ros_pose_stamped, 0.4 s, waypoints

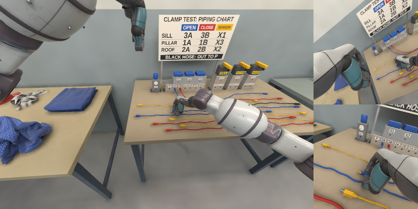R 769 -168 1, 3 34 -94, 100 -1 3, 1, tips 24 41 133, 27 69 136, 9 54 90. L 655 22 429, 0 0 -100, -100 0 0, 13, tips 24 -34 133, 26 -81 135, 8 -55 93. Base. Head -4 40. Camera 227 -6 531, 76 -5 -64, -7 -100 0
right_pose: {position: {x: 0.7690, y: -0.1684, z: 0.0012}, orientation: {x: -0.697, y: -0.696, z: -0.133, w: 0.112}}
right_gripper: {position: 0.0006}
right_thumb: {thumb_x: 0.0245, thumb_y: 0.0407, thumb_z: 0.1331}
right_index: {index_x: 0.0272, index_y: 0.0694, index_z: 0.1355}
right_middle: {middle_x: 0.0090, middle_y: 0.0541, middle_z: 0.0896}
left_pose: {position: {x: 0.6548, y: 0.0220, z: 0.4292}, orientation: {x: -0.707, y: 0.707, z: 0.000, w: 0.000}}
left_gripper: {position: 0.0132}
left_thumb: {thumb_x: 0.0240, thumb_y: -0.0345, thumb_z: 0.1333}
left_index: {index_x: 0.0259, index_y: -0.0814, index_z: 0.1350}
left_middle: {middle_x: 0.0082, middle_y: -0.0548, middle_z: 0.0932}
base: {forward: 0.0000, left: 0.0000, turn_left: 0.000}
head: {pan: -0.070, tilt: 0.699}

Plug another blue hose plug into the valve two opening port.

right_pose: {position: {x: 0.7875, y: -0.1766, z: 0.0346}, orientation: {x: -0.745, y: -0.643, z: -0.135, w: 0.115}}
right_gripper: {position: 0.0000}
right_thumb: {thumb_x: 0.0246, thumb_y: 0.0454, thumb_z: 0.1316}
right_index: {index_x: 0.0276, index_y: 0.0643, index_z: 0.1335}
right_middle: {middle_x: 0.0090, middle_y: 0.0541, middle_z: 0.0843}
left_pose: {position: {x: 0.6554, y: 0.0218, z: 0.4290}, orientation: {x: -0.707, y: 0.707, z: 0.000, w: 0.000}}
left_thumb: {thumb_x: 0.0239, thumb_y: -0.0338, thumb_z: 0.1335}
left_index: {index_x: 0.0257, index_y: -0.0808, index_z: 0.1352}
left_middle: {middle_x: 0.0082, middle_y: -0.0549, middle_z: 0.0932}
